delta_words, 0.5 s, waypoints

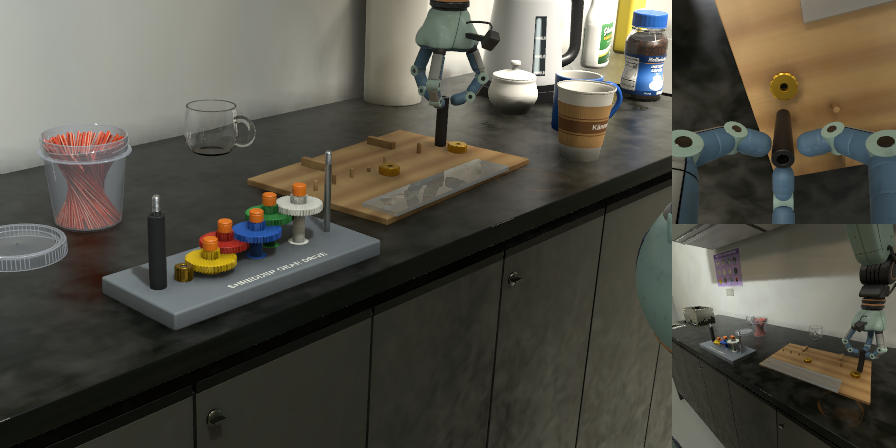R 176 372 1574, 0 100 0, -99 0 -15, 24, tips 0 -20 132, 18 10 132, -18 10 132. Base. Camera 447, 1 34 94, 100 -3 0

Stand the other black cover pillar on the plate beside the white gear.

R down 1 close 9t500505500i496498500m504498500 B500500500
